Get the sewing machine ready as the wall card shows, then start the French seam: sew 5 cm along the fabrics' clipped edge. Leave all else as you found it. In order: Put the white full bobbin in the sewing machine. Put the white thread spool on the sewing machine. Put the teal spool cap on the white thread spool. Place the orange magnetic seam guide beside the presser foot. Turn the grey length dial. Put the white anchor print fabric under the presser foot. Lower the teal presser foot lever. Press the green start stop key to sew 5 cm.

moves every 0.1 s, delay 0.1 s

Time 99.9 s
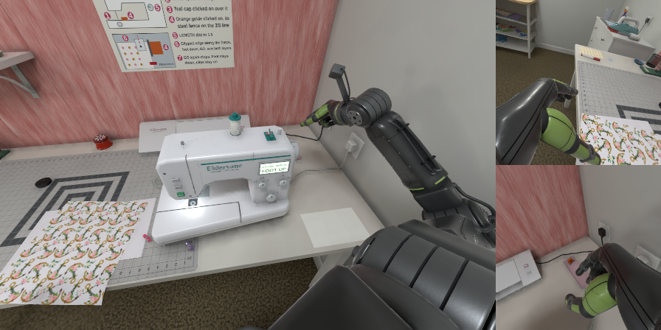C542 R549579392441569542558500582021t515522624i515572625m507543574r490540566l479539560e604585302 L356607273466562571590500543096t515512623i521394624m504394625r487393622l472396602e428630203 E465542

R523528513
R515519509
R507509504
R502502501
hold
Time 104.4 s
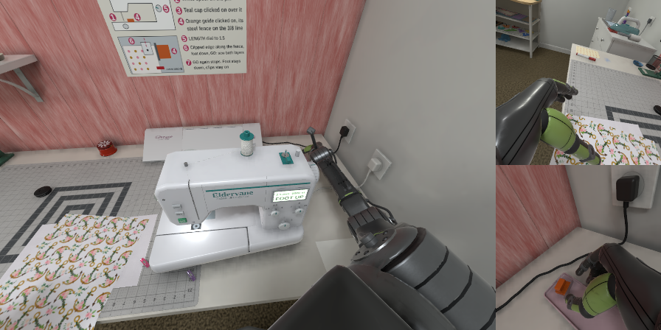C542 R566640433458564564584500554021t515522624i515572625m507543574r490540566l479539560e575608313 L356607273466562571590500543096t515512623i521394624m504394625r487393622l472396602e429630203 E465542

hold
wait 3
R500498499
R501498499
hold
hold
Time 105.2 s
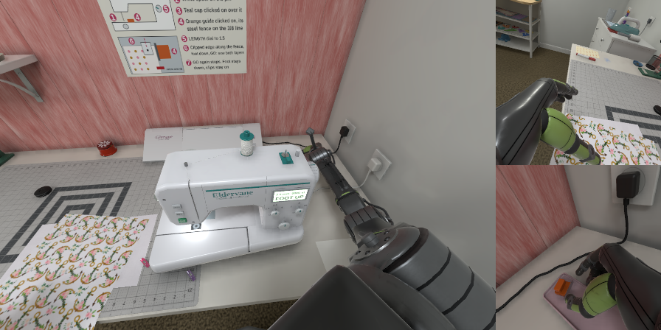C542 R566640433459564565585500553021t515522624i515572625m507543574r490540566l479539560e574608313 L356607273466562571590500543096t515512623i521394624m504394625r487393622l472396602e429630203 E465542

hold
R497498502
R494498507
R491499512
R490501515
R492503511500501500500
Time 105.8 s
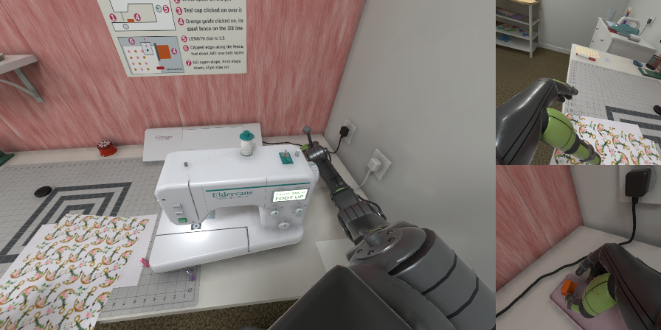C542 R563641438459564565584500553021t515522624i515572625m507543574r490540566l479539560e571607316 L356607273466562571590500543096t515512623i521394624m504394625r487393622l472396602e429630203 E465542

R495505506
R497505502
R499503500
R499500500
hold
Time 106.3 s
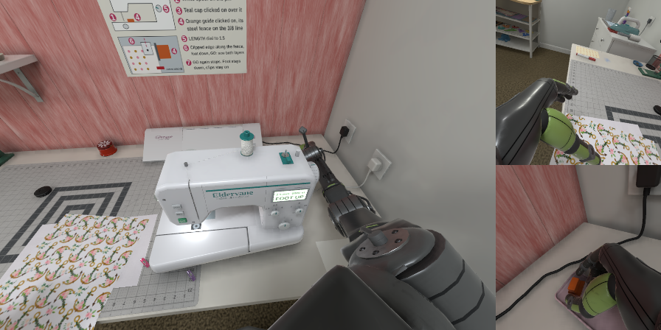C542 R561644441459564565585500553021t515522624i515572625m507543574r490540566l479539560e565605320 L356607273466562571590500543096t515512623i521394624m504394625r487393622l472396602e429630203 E465542

hold
hold
Rt500504500i500496500
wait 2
Rt500503500i500496500
hold
Rt500502500i500496500
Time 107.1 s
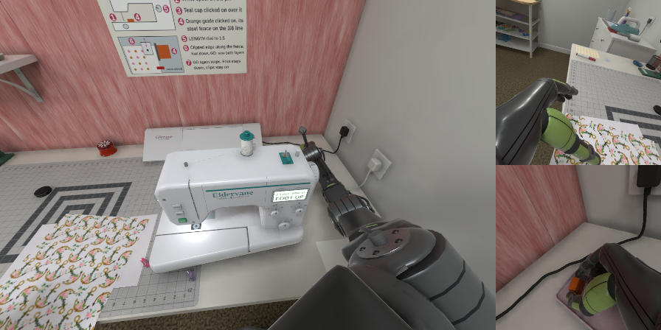C542 R561644441459564565585500553015t515526624i515568625m507543574r490540566l479539560e565605321 L356607273466562571590500543096t515512623i521394624m504394625r487393622l472396602e429630203 E465542

Rt499503500i500496500
Ri500496500
Rt500499500i501500500
Rt501506499i501493498m500501499r500500499l500500499
Rt501513496i502486495m500500497r500500497l500500497
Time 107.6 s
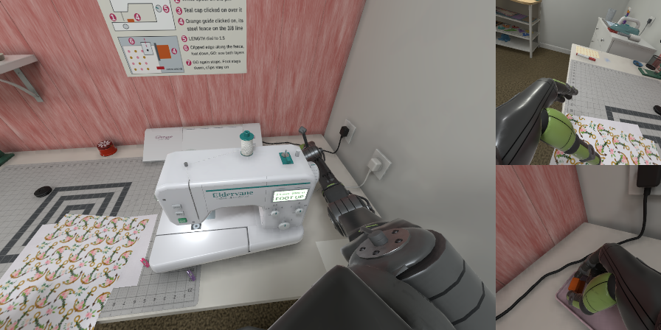C542 R561644441459564565585500553012t515527624i515565625m507543574r490540566l479539560e565605321 L356607273466562571590500543096t515512623i521394624m504394625r487393622l472396602e429630203 E465542

Rt502519494i503481493
Ri503483494m500500497r500500497
Rt502518494i503482494m500500497r500500497l501501498
Rt502518495m500500497l501501498
Rm500500497r500500497l501501498
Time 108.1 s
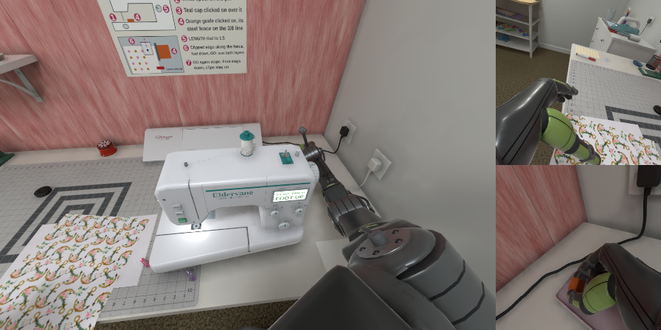C542 R561644441459564565585500553009t515530624i516563625m507544569r490540562l479540556e565605321 L356607273466562571590500543096t515512623i521394624m504394625r487393622l472396602e429630203 E465542

Rm500500497r500501497l500500498
hold
R500495499m500500497r500501497l500500498
R500490499
R502482496500499499500
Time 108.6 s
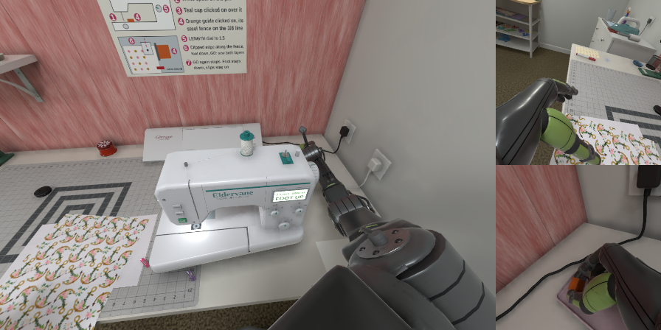C542 R561643441459564565585500553009t515530624i516563625m507544565r490541558l479540553e565605321 L356607273466562571590500543096t515512623i521394624m504394625r487393622l472396602e429630203 E465542

R504473490500498499500t502518494m500501498r500501499l500501498e523497492
R507469480500496500500
R508471468499494500500
R505476458499493499500r499501499
R500483453499493499500
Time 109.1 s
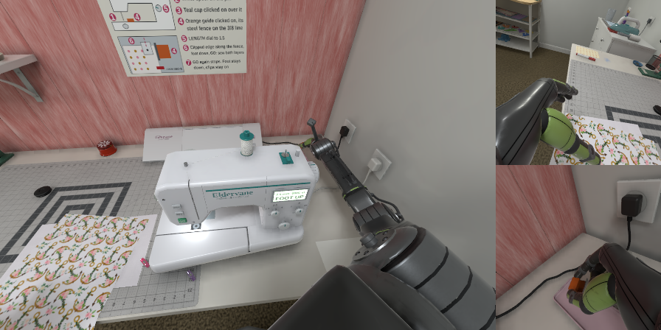C542 R564629430456565562581500558009t515530624i515563625m507545563r490542556l478541551e579604313 L356607273466562571590500543096t515512623i521394624m504394625r487393622l472396602e428630203 E465542

R498487452499493499500
R498489451499493500500
R497490451499494500500
R497491451499494499500e521498460
R498490451500494499500e519496460
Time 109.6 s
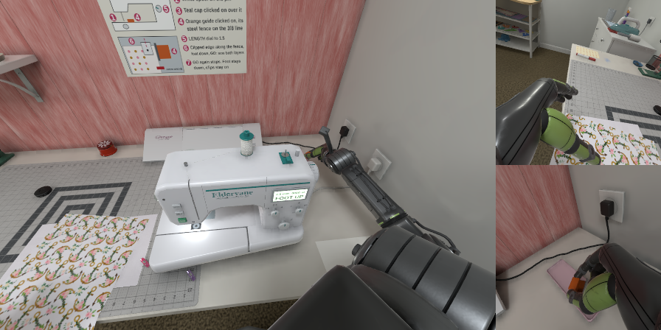C542 R563623404450567555574500567009t515530624i515563625m507545563r489543556l478542551e595605292 L356607273466562571590500543096t515512623i521394624m504394625r487393622l472396602e428630203 E465542

R498490451499494500500e516496458
R498492457499495500500e512496463
R499493468499496500500e508496472
R499496480e505497482
R499498491500499500500
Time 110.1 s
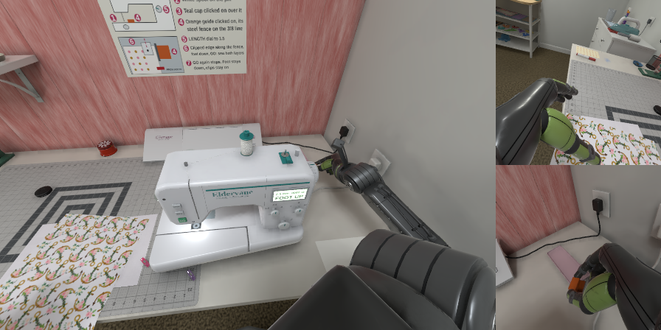C541 R562619382446568550568500573009t515530624i515563625m507545563r489543556l478542551e603603273 L356607273466562571590500543096t515512623i521394624m504394625r487393622l472396602e428630203 E465542

hold
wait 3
R499499500
R498500501
hold
R499499500
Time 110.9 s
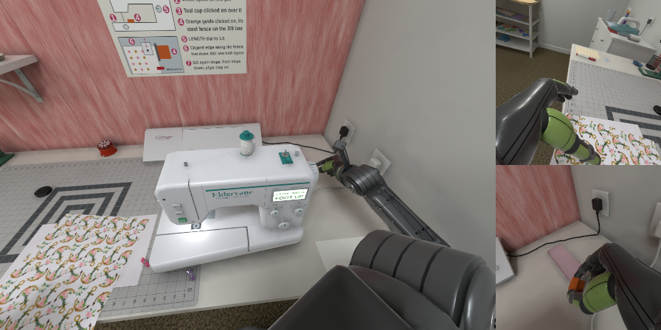C541 R562619381446568550568500574009t515530624i515563625m507545563r489543556l478542551e603603271 L356607273466562571590500543096t515512623i521394624m504394625r487393622l472396602e428630203 E465542

hold
hold
B498501500
B490506499
B480512497
B470518496
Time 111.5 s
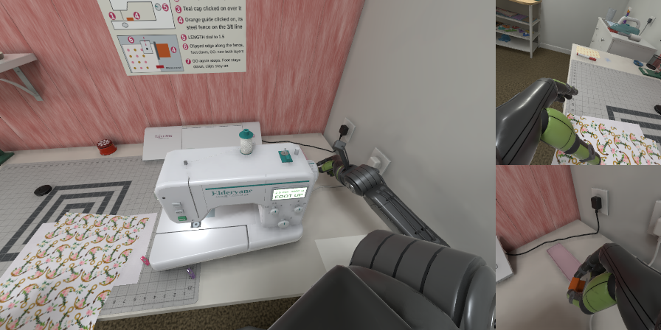C542 R562620380446568549568500574009t515530624i515563625m507545563r489543556l478542551e603603270 L356607273466562571590500543096t515512623i521394624m504394625r487393622l472396602e428630202 E465542

B461523496
B453527495
B449529494
B447531493
B446532493
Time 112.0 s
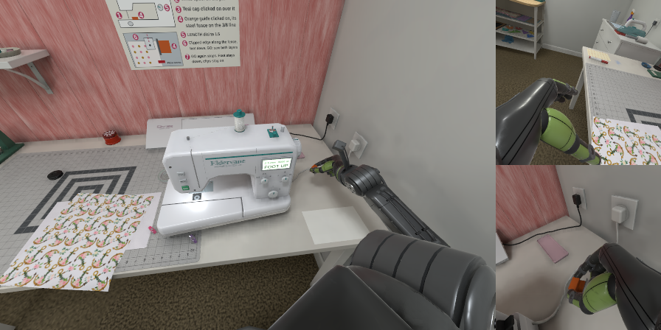C541 R562619380446568550568500574009t515530624i515563625m507545563r489543556l478542551e603603274 L356607273466562571590500543096t515512623i521394624m504394625r487393622l472396602e428630206 E465542

B447531494
B451528494
Rt503518494 B457525495
B464521496
B473516497
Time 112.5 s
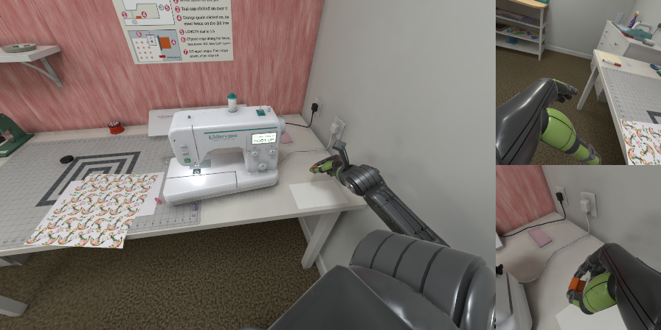C541 R562619381446568550568500574009t516530624i515563625m507545563r489543556l478542551e603603275 L356607274466561571590500543096t515512623i521394624m504394625r487393622l472396602e428630207 E465542

B483510498
hold
hold
hold
hold
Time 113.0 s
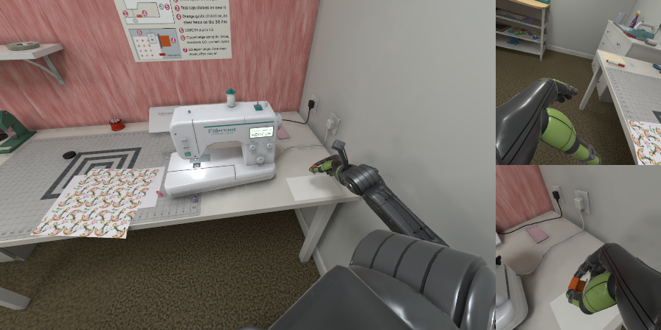C542 R562619381446568550568500574009t516530624i515563625m507545563r489543556l478542551e603603271 L356607274466562571590500543096t515512623i521394624m504394625r487393622l472396602e428630203 E465542

hold
hold
hold
hold
hold
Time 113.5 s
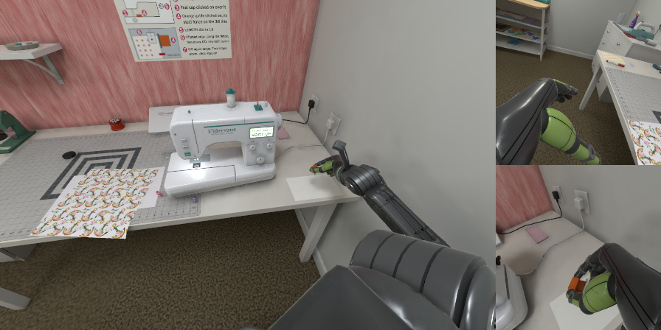C541 R562619381446568550568500574009t516530624i515563625m507545563r489543556l478542551e603603271 L356607273466562571590500543096t515512623i521394624m504394625r487393622l472396602e428630203 E465542

R490498498500501500500
R478497495501502500500
R466495493501503501500
R456495491501504501500e480519514
R452495491501505501500e476520518
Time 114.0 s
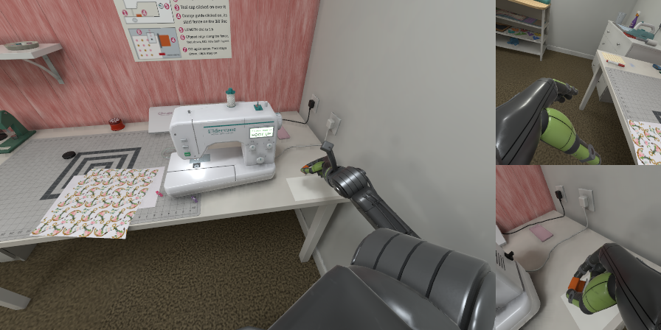C541 R551618378447567552570500571009t516530624i515563625m507545563r489543556l478542551e599608273 L356607273466562571590500543096t515512623i521394624m504394625r487393622l472396602e428630203 E465542

R452495491501505501500e471522520
R451496490501505501500e467522522
R452496490501505501500e462521522
R452496491501506501500e456520522
R451497491500507501500e451518521
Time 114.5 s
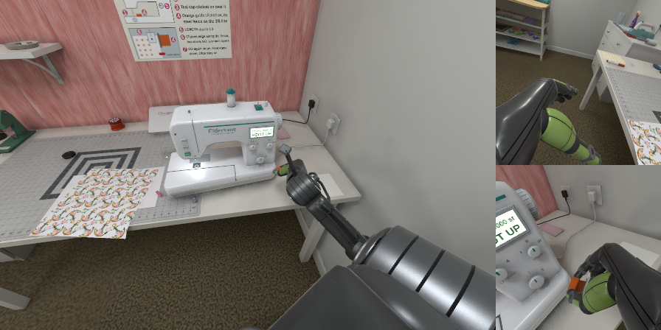C542 R525616373452565559577500563009t516530624i515563625m507545563r489543556l478542551e582619284 L356607273466562571590500543096t515512623i521394624m504394625r487393622l472396602e429630203 E465542

R451498491500507500500e447515519
R452498491500507500500e445512515
R452498490500507500500e444509512
R451498491500507500500e444504510
R451499492500507500500e446500508
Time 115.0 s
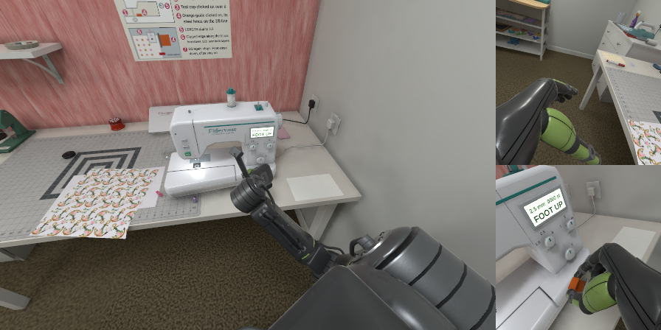C542 R498615369461564566586500552009t516530624i515563625m507545563r489543556l478542551e553627293 L356607273466562571590500543096t515512623i521394624m504394625r487393622l472396602e429630203 E465542

R451500494500507501500e448497506
R452502497500506501500
R453503501499504500500t501518494i503482494
R454506505499503500500
R456507507
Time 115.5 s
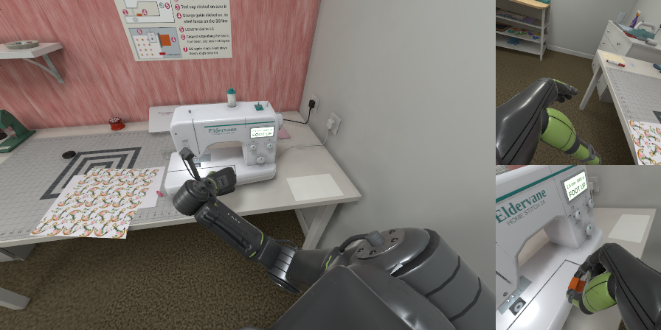C542 R471616368469565570591500541009t516530624i516563625m507545563r489543556l478542551e525625296 L357607273466562571590500543096t515512623i521394624m504394625r487393622l472396602e429630203 E465542

R465506506e474488505
R477504505500500501500e485489509
R490502503e494494507
hold
hold
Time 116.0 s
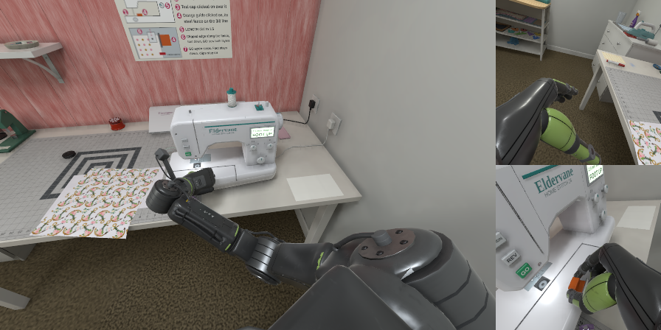C542 R457619370469564570592500540009t516530624i516563625m507545563r489543556l478542551e512619299 L357607273466562571590500543096t515512623i521394624m504394625r487393622l472396602e429630203 E465542

R502499499500500500500
hold
R501499501
R501501505498500501500
R501503509497500502500
R501505511496500502500
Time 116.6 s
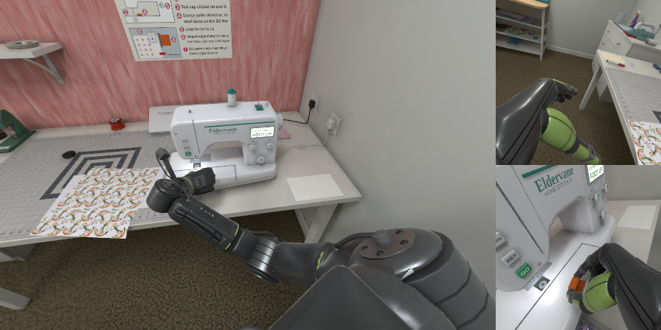C542 R457620371469565569592501540009t516530624i516563625m507545563r489543556l478542551e512619300 L357607273466562571590500543096t515512623i521394624m504394625r487393622l472396602e429630203 E465542

R501506512495499502500
R500505507
R501504502
hold
hold
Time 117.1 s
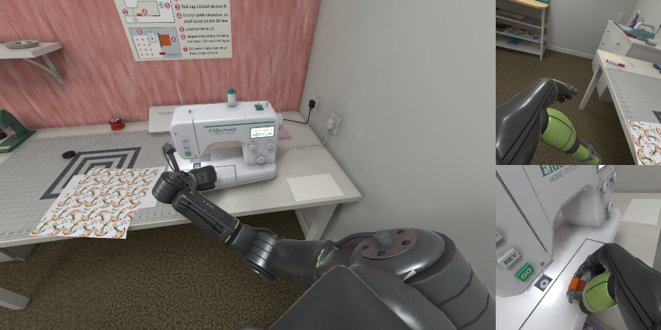C542 R457623376467568565591505540009t516530624i516563625m507545563r489543556l478542551e511618301 L357607273466562571590500543096t515512623i521394624m504394625r487393622l472396602e429630203 E465542

hold
hold
hold
R503499499
hold
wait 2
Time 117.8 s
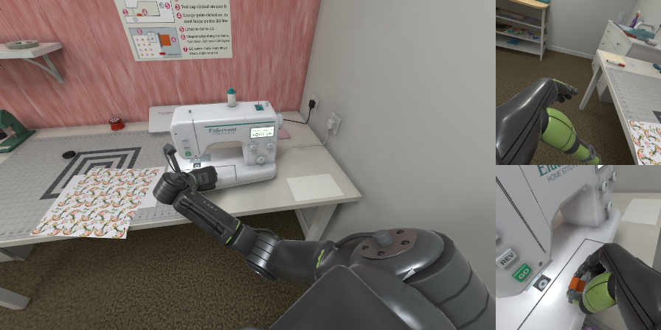C542 R458623375467568565591505541009t516530624i516563625m507545563r489543556l478542551e512618301 L357607273466562571590500543096t515512623i521394624m504394625r487393622l472396602e429630203 E465542

Rt500510497i501490497
Rt500501500i500499500
Rt500498500i500502500
Rt500496500i500504500
Rt500496500i500504500
hold
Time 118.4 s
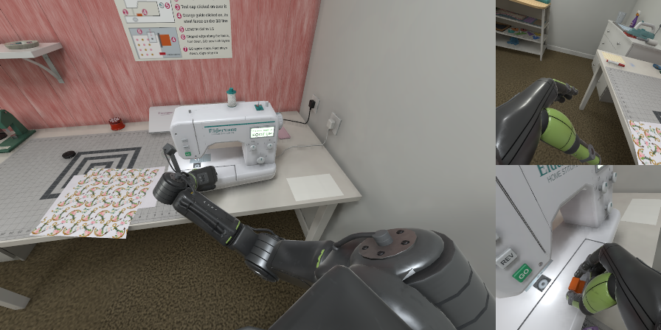C542 R458623375467568565591505540014t516527624i515567625m507545563r489543556l478542551e512618301 L357607273466562571590500543096t515512623i521394624m504394625r487393622l472396602e429630203 E465542

Rt500498500i500502500m500499504r500500503l500499503
Rt500498500m500498507r500499504
Ri500501500m500498507r500498507l501498506
Rm499500506
R501497500501500500500m499501505r500501504l500500503
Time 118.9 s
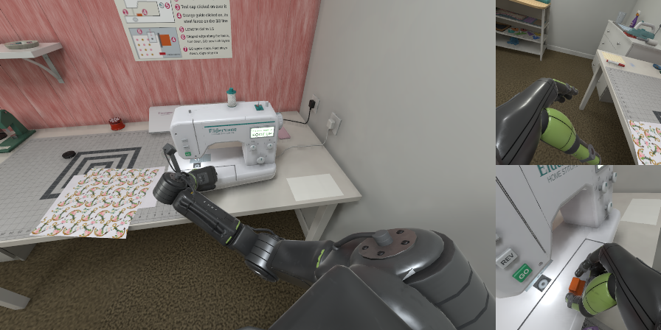C542 R458623375467568565591505540017t515524624i515570625m507542570r490541561l478540555e512618301 L357607273466562571590500543096t515512623i521394624m504394625r487393622l472396602e429630203 E465542

R501493499502500499500m500500502r500500502l500500502
R502490498503497499500m500500502r500500502
R504490499504491499500m500501501r500499502
R505492500503486500500l501500501
R505494500502484500500e527507504
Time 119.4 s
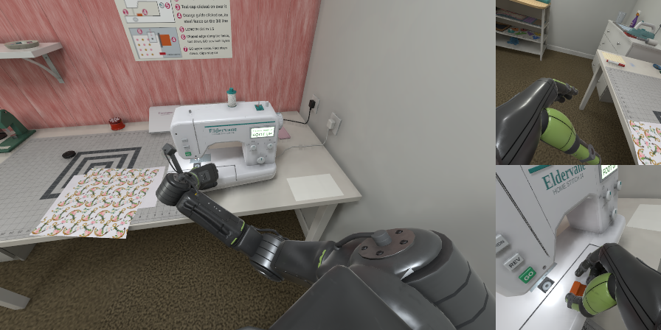C542 R458619375462566565587502549018t515524624i515570625m506543574r490541565l478539558e515619301 L357607273466562571590500543096t515512623i521394624m504394625r487393622l472396602e429630203 E465542

R506496500501483500500e531505508
R506497500501483501500l500500501e533503510
R505497500501483501500e532502508
R505498500500483500500
R505498501500483501500
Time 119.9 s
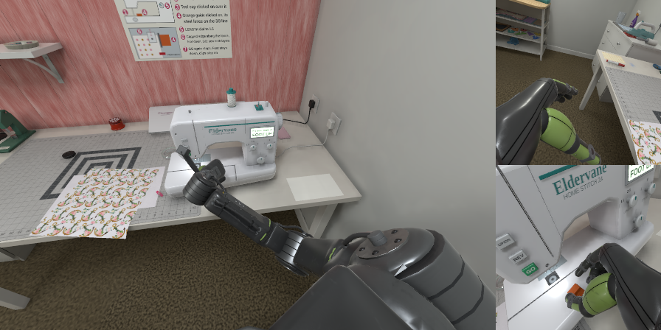C542 R459618375443564551567501574018t515524624i515570625m506544574r490541566l478539560e531622305 L357607273466562571590500543096t515512623i521394624m504394625r487393622l472396602e429630203 E465542

R505498501501483501500
R505498502501483501500
R505499502500483501500
R504499502500483501500
R504499502501483500500e529489511
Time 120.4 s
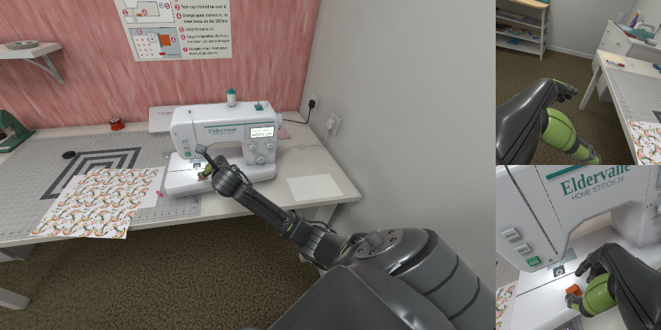C542 R461618375428563530540502592018t515524624i515570625m506544574r490541566l478539560e546621308 L356607273466562571590500543096t515512623i521394624m504394625r487393622l472396602e429630203 E465542

R504500502501483500500e529486513
R503500503500483501500
R503500503500483501500
R503500504500483501500
R502501503500483501500
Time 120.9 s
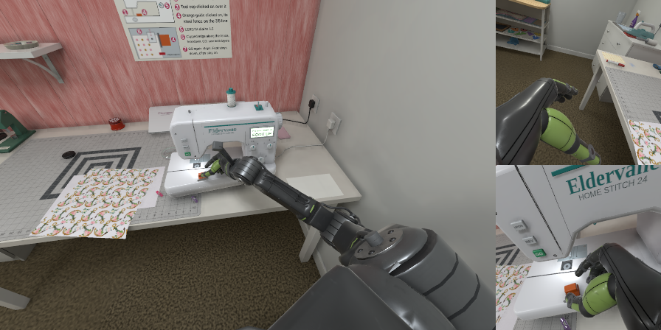C542 R462618376422562505508502600018t515524624i515570625m506544574r490541566l478539560e561614314 L356607273466562571590500543096t515512623i521394624m504394625r487393622l472396602e429630203 E465542

R502501503500483501500
R502500504500483500500
R502500504500483500500
R501500503500485501500
R501500502500489501500
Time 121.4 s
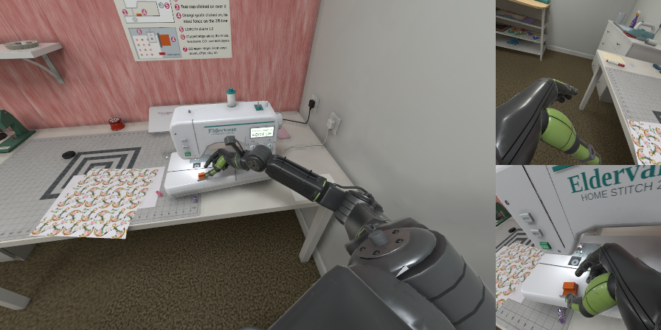C542 R463619377424561480476502597018t515524624i515570625m506544574r490541566l478539560e569602322 L356607273466562571590500543096t515512623i521394624m504394625r487393622l472396602e429630203 E465542

R501499501500493500500e502491506
hold
hold
hold
hold
hold
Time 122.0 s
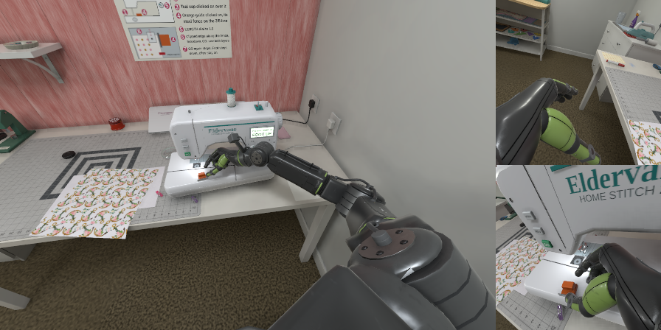C542 R463620378425561473468502595018t515524624i515570625m506544574r490541566l478539560e570598324 L356607273466562571590500543096t515512623i521394624m504394625r487393622l472396602e429630203 E465542

hold
R499499498
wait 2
R500498499
hold
R499499499t500502500i500498500
R496500499t500504500i500495499l501500499
R492501498500499499500t500502500i500498500l501500500
R491503498t500505499i500494499l500500499
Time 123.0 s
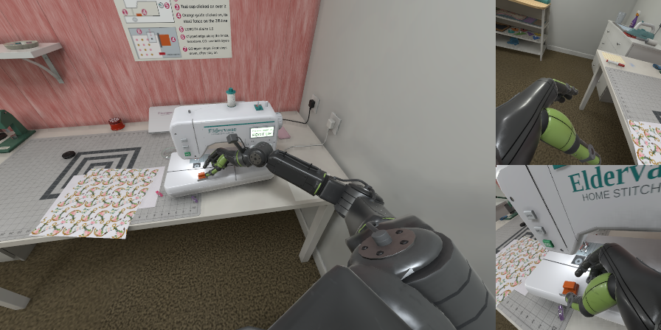C542 R462620377425561473468502595016t516525624i515568625m506544574r490541566l478539560e569599325 L356607273466562571590500543096t515512623i521394624m504394625r487393622l472396602e429630203 E465542

R491506498499499499500t499499500i499501500l500500501
R494506497
R497504498
hold
hold
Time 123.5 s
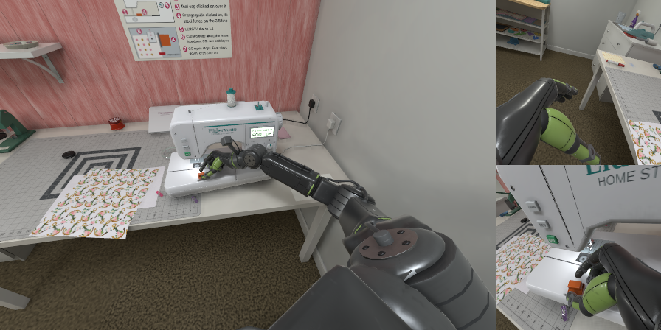C542 R458623377427562471466503594015t515526624i515567625m506544574r490541566l479539560e565600325 L357607273466562571590500543096t515512623i521394624m504394625r487393622l472396602e429630203 E465542

hold
Rt500504500i500497500
hold
Ri500497500
Rt500503500i500496500
Rt500503500
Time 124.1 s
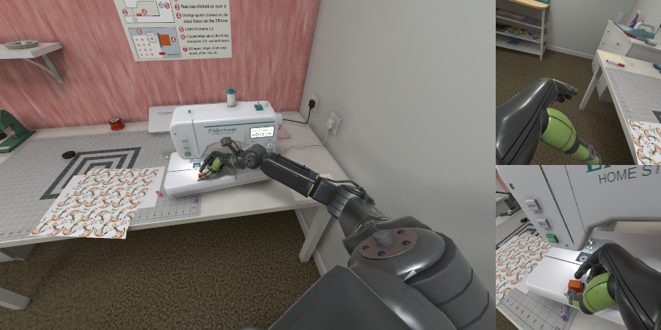C542 R458623377427562472466503594010t515529624i515565625m506544574r490541566l479539560e565600325 L356607273466562571590500543096t515512623i521394624m504394625r487393622l472396602e429630203 E465542

Ri500496500
Rt500503500i500496500
Rt500503500i500496500
Ri501496500
Rt500501500i500498500l500500499
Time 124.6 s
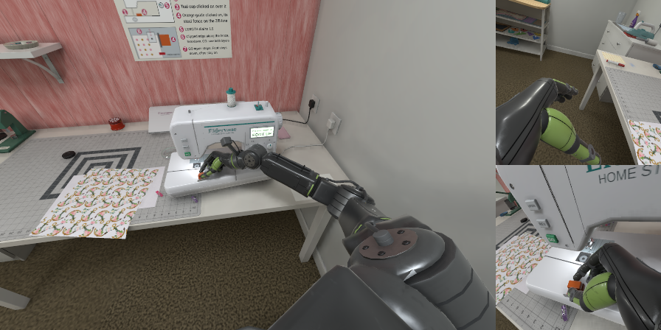C542 R458623377427562472466503594004t515533624i516560625m506544574r490541566l479539560e565600325 L356607273466562571590500543096t515512623i521394624m504394625r487393622l472396602e429630203 E465542

Rt501508498i502491497m500500498r500500498l500500498
Rt502516495i503484494m500500497r500500497l501500497
Rt502519493i503482492m500500497
Rt502520493i503482493m500500497r500500497l501501497
Rt502519493m500500497r500500497
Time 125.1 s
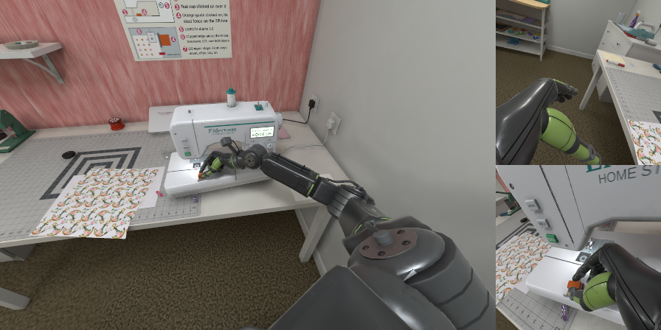C542 R458623377427562472466503594002t515534624i516558625m506544571r490540563l479539557e565600325 L356607273466562571590500543096t515512623i521394624m504394625r487393622l472396602e429630203 E465542

Rm500500497l500500498
Ri501481492m500500497r500501497l500500498
hold
R500498499500501500500m500500497r500501497l500501498
R500495498500503500500
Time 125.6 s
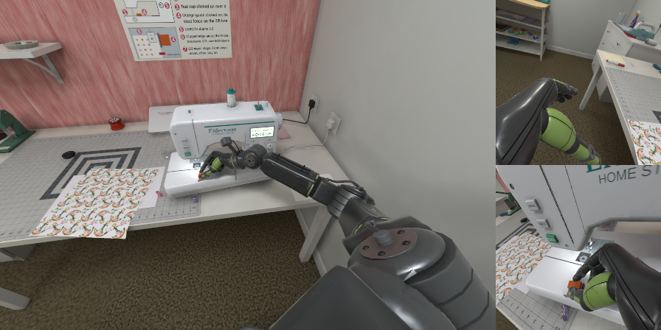C542 R458623377427562472467503594001t515535624i516558625m506544567r490541559l479540554e565600325 L356607273466562571590500543096t515512623i521394624m504394625r487393622l472396602e429630203 E465542

R501493497501506500500t503518493m500500497r500501498l500501498
R501495496501512499500
R500496495500516499500
R500496495500518500500m500501499r500501499l500501499
R500497495500518500500
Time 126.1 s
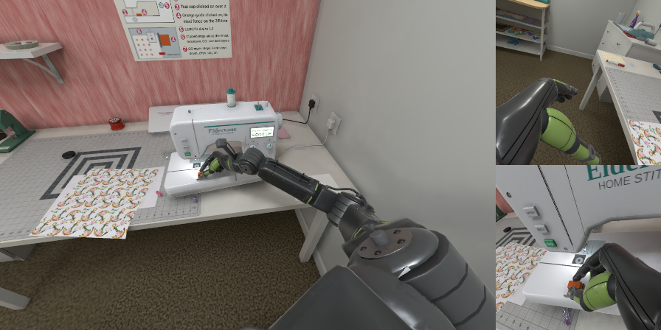C542 R458621376423563487486503599001t515535624i516558625m506544564r490542557l478541552e565604322 L356607273466562571590500543096t515512623i521394624m504394625r487393622l472396602e429630203 E465542

R501498495500518500500
R501498495500518500500e483518486
R500498495500518499500e480516487
R499498495501518499500e477515488
R499499495501518499500e475514488
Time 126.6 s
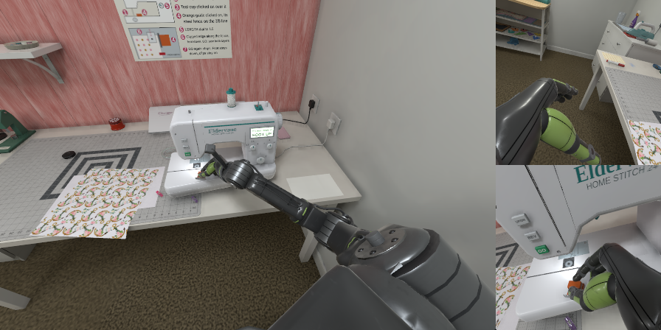C542 R459620375424563514521503598002t515535624i516558625m506545563r490543556l478542551e557615314 L356607273466562571590500543096t515512623i521394624m504394625r487393622l472396602e429630203 E465542

R499499495500518500500e474513488
R499499496500518500500e473510489
R499499496500518499500e472508490
R499499496500518499500e471506491
R499499496500518499500e471504492
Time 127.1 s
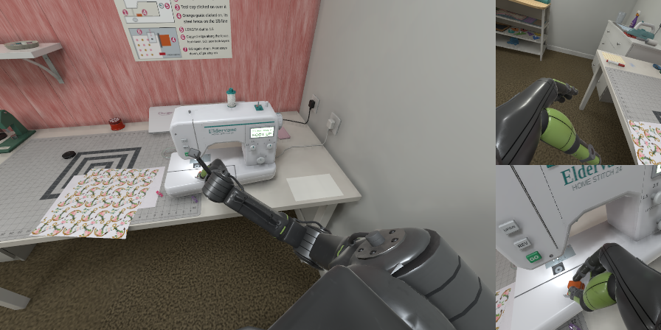C542 R459620374434564540553502585002t515535624i516558625m506545563r490543556l478542551e543621308 L356607273466562571590500543096t515512623i521394624m504394625r487393622l472396602e429630203 E465542

R499500496500518499500e471502493
R499499497500518500500e471500494
R499500497500518500500
R499500497501518499500
R498499497501518499500
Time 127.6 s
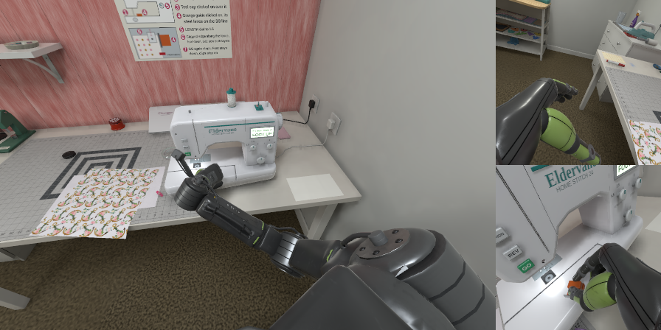C542 R459620373452564560579501562002t515535624i516558625m506545563r490543556l478542551e527622304 L357608273466562571590500543096t515512623i521394624m504394625r487393622l472396602e429630203 E465542

R498499497500518500500
R499500497500518500500
R499500498500518499500e474488502
R498500498500518499500e477484508
R499500498500516500500e480484509
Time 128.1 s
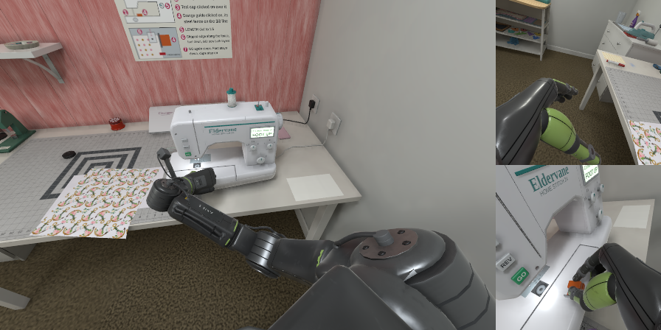C542 R458621373476564573595500531002t515535624i516558625m506545563r490543556l478542551e512618302 L357607273466562571590500543096t515512623i521394624m504394625r487393622l472396602e429630203 E465542

R500499499500512500500
R500499499500508500500e490491504
hold
hold
R502499500499500500500
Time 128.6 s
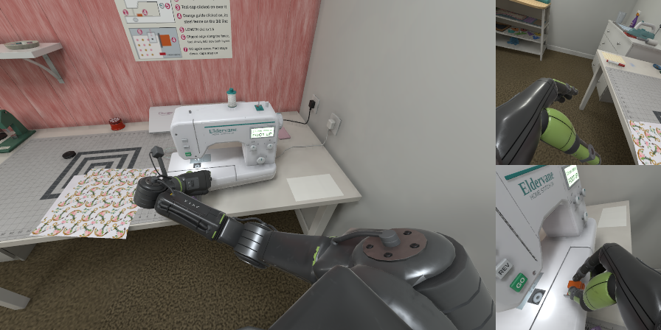C542 R458621372489563577599499515002t515535624i516558625m506545563r490543556l478542551e505612305 L357608273466562571590500543096t515512623i521394624m504394625r487393622l472396602e429630203 E465542

hold
hold
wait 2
R502500500
hold
hold
